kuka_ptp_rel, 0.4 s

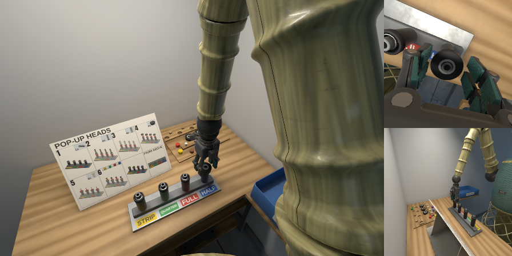R joints 149 -2 -6 134 18 -16 149, 529 -258 141, 0 -1 -100, 16 -99 1, 62. Torso joints 652. Base. Camera 130 -31 712, 72 -30 -63, -38 -93 0

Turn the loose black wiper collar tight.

PTP_REL {A1 0.46, A2 5.51, A3 2.97, A4 0.01, A5 -23.70, A6 0.29, A7 -25.10}
